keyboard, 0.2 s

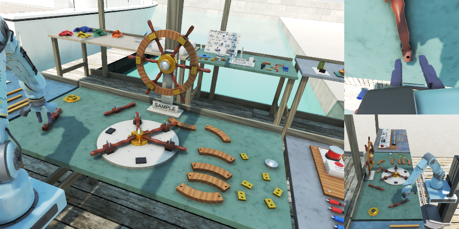R -581 601 958, 1 100 0, 100 -1 6, 34. Base. Camera 651, 4 48 88, 100 -8 0

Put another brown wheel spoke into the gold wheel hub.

> d1 f15 w1
